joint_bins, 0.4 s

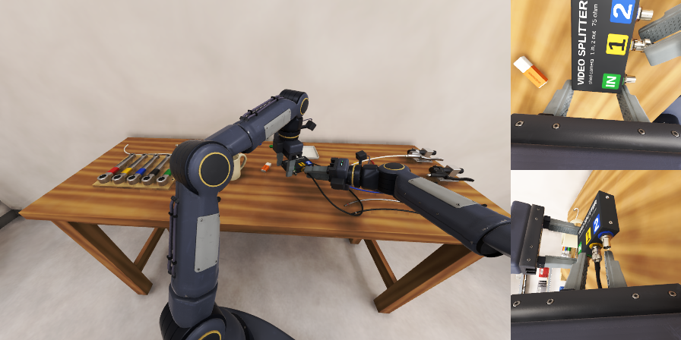R joints -7 39 18 76 48 53 -26, 543 106 86, 6 95 -30, 36 -30 -88, 23. L joints -17 30 -4 56 -18 98 -28, 528 193 84, 0 0 -100, -64 -77 0, 59. Torso joints 270. Base. Camera 49 43 448, 69 39 -61, 49 -87 0

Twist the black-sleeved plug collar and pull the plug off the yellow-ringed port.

128 128 128 128 128 128 128 0 128 128 128 128 128 128 128 115 128 128 128 128
